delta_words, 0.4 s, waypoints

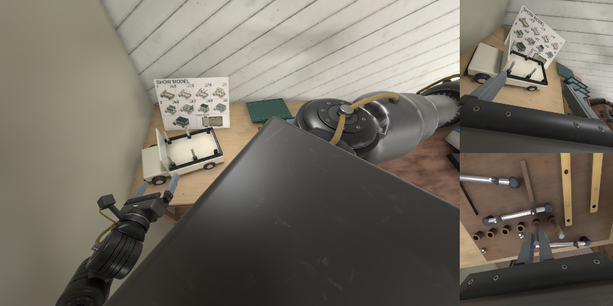R 409 690 369, 0 100 -1, 100 0 8, 11. L -222 469 190, 7 38 92, 93 -36 8, 110. Base. Head -52 57. Camera 786, 0 84 54, 100 0 0

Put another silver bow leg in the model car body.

R left 25 up 63 away 10 tipaway 0 close 11 L near 1 B500500500 E500500
